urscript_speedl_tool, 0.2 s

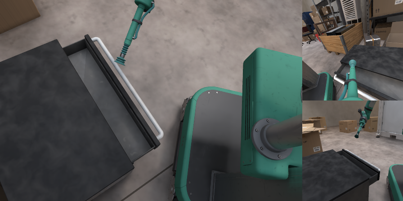R -31 478 292, -33 46 -83, -91 7 40, 40. Camera 1067, 11 92 37, 99 -11 0

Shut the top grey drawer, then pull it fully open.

speedl(in_tool([-0.211, -0.020, -0.064, -0.31, 0.36, 0.08]), a=5)
rq_move(0)
